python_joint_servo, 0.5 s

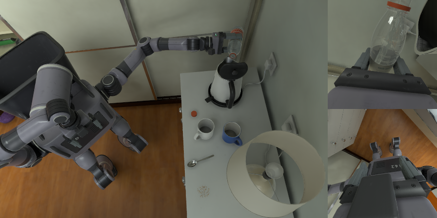R joints 156 1 -103 70 -24 104 -111, 279 18 1089, 0 0 -100, 0 -100 0, 94. L joints 90 101 -72 82 -143 30 -31, 416 797 1024, 74 67 -4, 11 -18 -98, 61. Torso joints 160. Camera 773 88 1843, -41 24 -88, 70 70 -13
right.servo_j([2.730, 0.020, -1.806, 1.228, -0.417, 1.808, -1.933])
right.gripper.move(0.094)
left.servo_j([1.574, 1.770, -1.260, 1.440, -2.499, 0.530, -0.539])
left.gripper.move(0.061)
torso.move(0.160)

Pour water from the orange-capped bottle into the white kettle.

right.servo_j([2.730, 0.023, -1.806, 1.233, -0.417, 1.806, -1.932])
left.servo_j([1.640, 1.769, -1.311, 1.442, -2.552, 0.515, -0.637])
left.gripper.move(0.054)
